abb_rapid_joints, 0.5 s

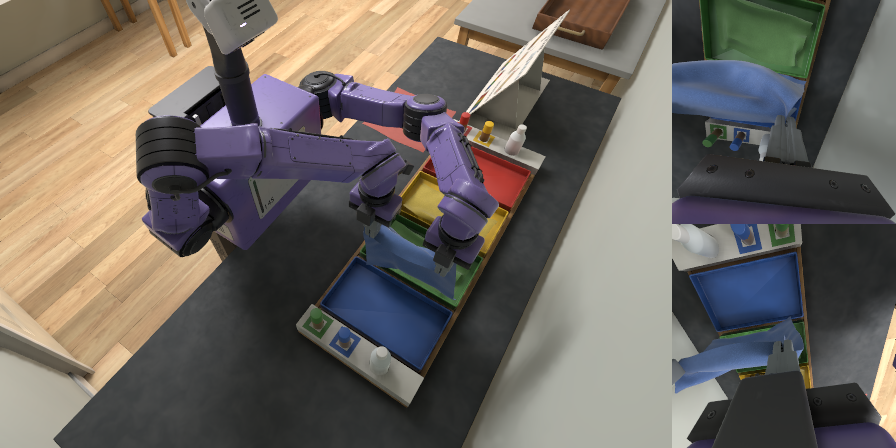R joints 161 4 46 107 4 -75 164, 381 -2 1065, 0 1 -100, -100 1 0, 2. L joints 99 7 103 64 41 135 97, 550 -4 1066, 1 0 -100, 100 -1 1, 2. Torso joints 710. Base. Camera 600 -436 1800, -33 45 -83, 83 56 -3
T_ROB_R: MoveAbsJ [161.5,3.9,46.2,106.7,3.6,-75.3,163.5], vmax, fine, tool0;
T_ROB_R: g_MoveTo 2.0;
T_ROB_L: MoveAbsJ [98.9,7.3,103.1,64.5,41.3,135.1,97.2], vmax, fine, tool0;
T_ROB_L: g_MoveTo 1.9;
Set_torso [710.3];
Set_base [0.0,0.0,0.0];

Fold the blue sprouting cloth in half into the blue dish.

T_ROB_R: MoveAbsJ [162.2,3.8,46.7,104.6,5.6,-78.4,164.2], vmax, fine, tool0;
T_ROB_R: g_MoveTo 0.0;
T_ROB_L: MoveAbsJ [100.9,7.3,102.7,63.5,41.9,136.5,95.7], vmax, fine, tool0;
T_ROB_L: g_MoveTo 4.0;
Set_base [0.2,0.0,0.0];
